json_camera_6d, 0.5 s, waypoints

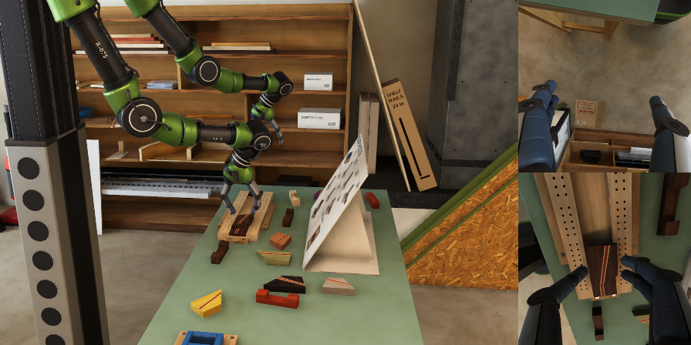R -48 109 1559, 11 93 34, 98 -5 -19, 47, tips 0 -33 146, 12 31 147, -12 31 147. L 15 -125 2049, 1 95 31, -99 -2 11, 126, tips 0 75 145, 12 -74 147, -12 -74 147. Base. Camera 650, -1 -95 -31
{"right": {"position": [-0.048, 0.109, 1.559], "rotation": [0.160, -0.351, 0.922, 0.980, -0.052, -0.190], "gripper": 0.047, "thumb": [0.000, -0.033, 0.146], "index": [0.012, 0.031, 0.147], "middle": [-0.012, 0.031, 0.147]}, "left": {"position": [0.015, -0.125, 2.049], "rotation": [-0.112, 0.305, -0.946, -0.994, -0.023, 0.110], "gripper": 0.126, "thumb": [0.000, 0.075, 0.145], "index": [0.012, -0.074, 0.147], "middle": [-0.012, -0.074, 0.147]}, "base": [0.000, 0.000, 0.000]}

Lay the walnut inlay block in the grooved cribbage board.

{"right": {"position": [-0.050, 0.109, 1.560], "rotation": [0.154, -0.312, 0.937, 0.987, 0.013, -0.158], "gripper": 0.066, "thumb": [0.000, -0.042, 0.146], "index": [0.012, 0.040, 0.147], "middle": [-0.012, 0.040, 0.147]}, "left": {"position": [0.015, -0.125, 2.049], "rotation": [-0.112, 0.306, -0.945, -0.994, -0.022, 0.110], "gripper": 0.126, "thumb": [0.000, 0.075, 0.145], "index": [0.012, -0.074, 0.147], "middle": [-0.012, -0.074, 0.147]}, "base": [0.000, 0.000, 0.000]}
